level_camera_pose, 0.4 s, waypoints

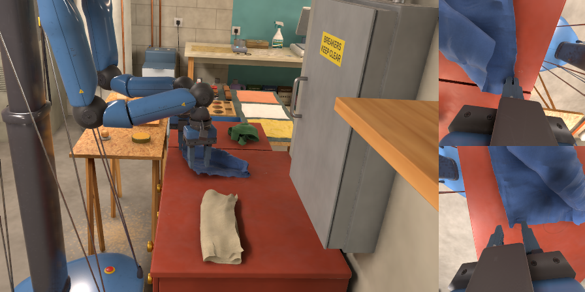R -31 556 1132, 0 100 0, 95 -1 32, 40. L -100 593 1341, 0 100 0, -100 0 -5, 2. Base. Camera 1530, 2 40 92, 100 -6 0
R492639533500600500595499532040 L475648585500600500400500495002 B500500500

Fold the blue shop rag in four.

R491646535500600500594500534040 L475648585500600500400500495000
